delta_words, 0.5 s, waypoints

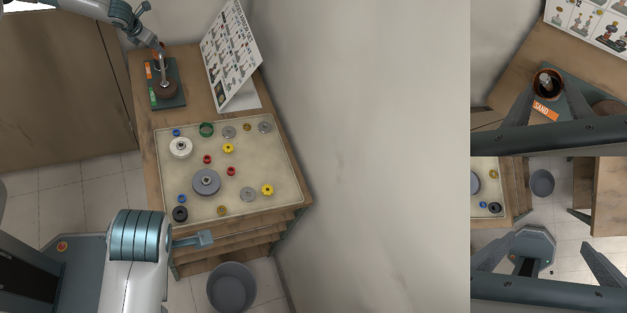R -91 678 122, 0 100 0, 7 0 -100, 128. L -244 889 1027, 31 87 39, 79 0 -62, 53. Base. Camera 1020, 7 85 51, 100 -8 0

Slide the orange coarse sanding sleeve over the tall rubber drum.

R right 0 L down 11 tipnear 1 close 4 B500500500
